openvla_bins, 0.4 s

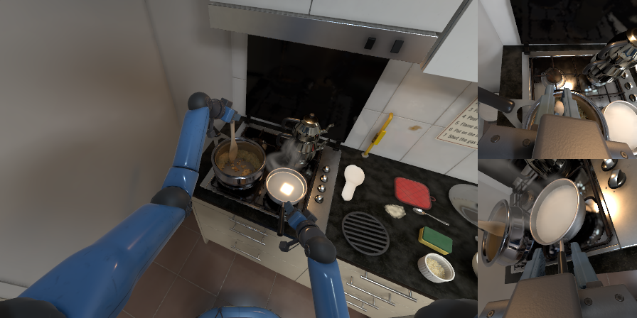R 197 185 773, -8 -26 96, 76 61 22, 42. L -14 -174 857, 48 -2 88, 77 49 -41, 14. Base. Head 0 50. Camera 911, 0 -64 -77

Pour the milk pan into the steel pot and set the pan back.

128 128 128 128 128 128 115 107 150 110 128 128 128 1 128 128 128 128 128
